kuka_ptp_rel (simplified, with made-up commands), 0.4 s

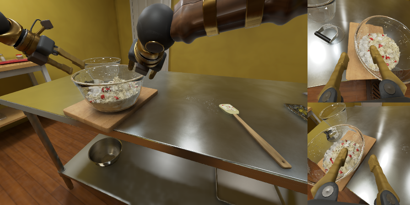R joints 87 -14 78 71 34 44 -78, 531 274 179, 62 57 -53, 40 -82 -41, 58. L joints 172 61 -33 106 54 -9 -98, 463 531 177, 75 -13 -65, 16 -92 36, 58. Torso joints 513. Camera 172 43 284, 78 41 -47, 46 -89 -1

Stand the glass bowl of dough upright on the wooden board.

R: PTP_REL {A1 4.08, A2 6.99, A3 2.10, A4 15.16, A5 0.04, A6 7.29, A7 3.60}
L: PTP_REL {A1 1.73, A2 -12.59, A3 -11.02, A4 4.84, A5 18.68, A6 -13.34, A7 -13.17}
